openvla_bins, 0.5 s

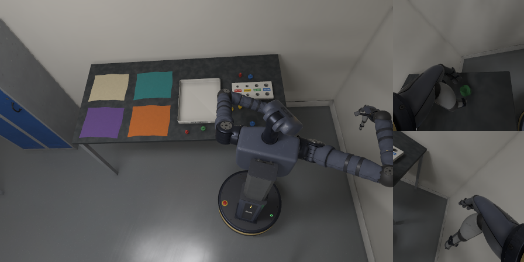R 926 -67 1518, 9 46 88, 27 -87 42, 96, tips 15 -12 123, 21 106 124, 4 106 125, -13 107 122, -28 104 102. L 586 -84 1884, 9 46 88, -83 53 -19, 44, tips 15 -17 124, 24 -77 126, 7 -76 125, -10 -40 66, -21 -39 59. Base. Camera 1734, -9 -46 -88

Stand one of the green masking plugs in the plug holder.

128 128 128 128 128 128 255 128 128 128 128 128 128 128 128 128 128 128 128 128 128 128 129 130 134 128 128 128 113 128 126 128 128 130 129 128 130 128 128 128 128 128 128 128 128 128 128
